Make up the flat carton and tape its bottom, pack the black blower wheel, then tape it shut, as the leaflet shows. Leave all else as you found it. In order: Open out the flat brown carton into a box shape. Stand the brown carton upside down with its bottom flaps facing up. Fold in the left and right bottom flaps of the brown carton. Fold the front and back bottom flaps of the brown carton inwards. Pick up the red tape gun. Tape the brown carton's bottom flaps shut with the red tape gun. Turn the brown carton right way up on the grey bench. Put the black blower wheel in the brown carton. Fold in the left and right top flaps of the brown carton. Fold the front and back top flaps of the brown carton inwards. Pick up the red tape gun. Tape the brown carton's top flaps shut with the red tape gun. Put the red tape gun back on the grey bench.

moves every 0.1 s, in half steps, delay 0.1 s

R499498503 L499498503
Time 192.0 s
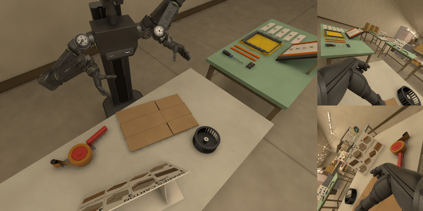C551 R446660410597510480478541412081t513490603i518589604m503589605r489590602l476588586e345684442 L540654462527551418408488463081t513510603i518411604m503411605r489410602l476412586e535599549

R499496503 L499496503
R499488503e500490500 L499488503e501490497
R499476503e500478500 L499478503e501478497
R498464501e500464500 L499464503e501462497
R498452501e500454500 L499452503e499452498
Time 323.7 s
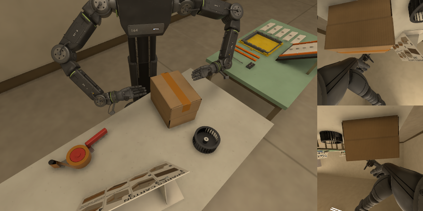C551 R479663397570442459566534567081t512489603i517589604m503590605r490590602l477585587e385637441 L563650423457450425581442492081t513510603i518411604m503410605r490410602l477415587e611611513

R551470507442476503500 L530516555462506487500
R571456508417466503500 L543524577447508483500
R572454506413464501500 L544528582444508482500
R552464506435474501500 L531520563459506487500
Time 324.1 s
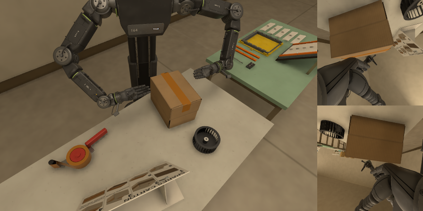C551 R487658399574434487558554561081t512489603i517589604m503590605r490590602l477585587e389637436 L568653431451440437577436501081t513510603i518411604m503410605r490410602l477415587e611610513

L516510538476504492500
R508490504486494500500 L504502517
hold
hold
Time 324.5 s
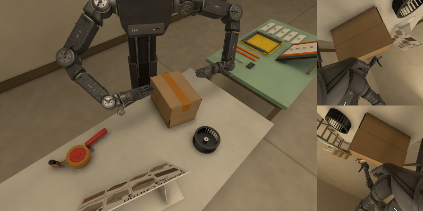C551 R492655400575434509553567553081t512489603i517589604m503590605r490590602l477585587e395635430 L571655438447434447574434508081t513510603i518411604m503410605r490410602l477415587e610611515

hold
R498504501 L498504501
R498514501e501512497 L498514501e500516500
R498530501e501528497 L497530502e500532500
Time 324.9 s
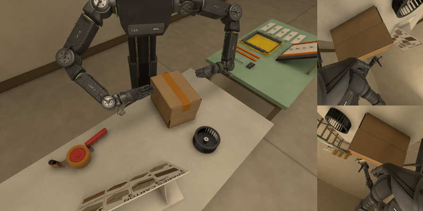C551 R492655400575434509553567553081t512489603i517589604m503590605r490590602l477585587e395635430 L571655438447434448574434509081t513510603i518411604m503410605r490410602l477415587e610612515

R498548501e501546497 L497548502e500550500
R498564501e504558499 L498562501e497566502
R498566501e504562499 L498566501e497570502
R498564501e503562501 L499564503e498566501
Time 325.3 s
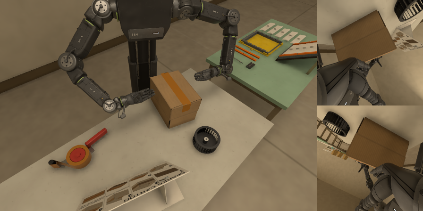C551 R492661400575434509553567553081t512489603i517589604m503590605r490590602l477585587e395641429 L571661438447434447574434509081t513510603i518411604m503410605r490410602l477415587e610619515

R498560504e500560500 L498560504e500562500
R498560504e500560500 L498558504e500562500
R497560502e500560500 L498558501e500562500
R498558501e500560500 L498558501e500560500
